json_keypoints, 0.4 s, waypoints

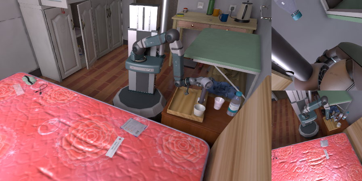R 348 547 248, 84 39 39, -51 81 29, 55, tips 16 10 124, 22 81 125, 5 80 125. Base. Camera 1474 367 906, -79 -22 -57, -27 96 1
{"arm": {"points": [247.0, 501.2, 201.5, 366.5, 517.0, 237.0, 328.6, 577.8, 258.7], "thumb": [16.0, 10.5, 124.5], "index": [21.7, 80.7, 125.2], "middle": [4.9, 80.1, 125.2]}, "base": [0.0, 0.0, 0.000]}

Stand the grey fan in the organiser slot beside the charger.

{"arm": {"points": [248.3, 499.1, 200.1, 364.4, 520.0, 237.4, 334.1, 569.2, 255.2], "thumb": [17.5, 38.7, 119.4], "index": [21.0, 63.4, 122.4], "middle": [4.2, 71.2, 123.9]}, "base": [0.2, 0.0, 0.001]}
